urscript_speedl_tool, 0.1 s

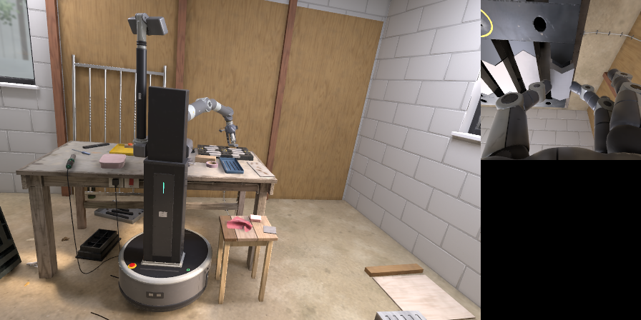R -7 530 2330, 27 96 5, -18 0 98, 33, tips 0 -29 176, 30 94 176, 0 27 178, -30 95 176. Base. Camera 600, 3 28 96, 99 -11 0

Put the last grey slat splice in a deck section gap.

speedl(in_tool([-0.002, -0.009, 0.022, 0.02, -0.20, -0.01]), a=5)
rq_move(226)
set_thumb([0.000, 0.000, 0.000])
set_index([0.000, 0.000, 0.000])
set_middle([0.000, 0.000, 0.000])
set_ring([0.000, 0.000, 0.000])
set_base([0.000, 0.000, 0.00])
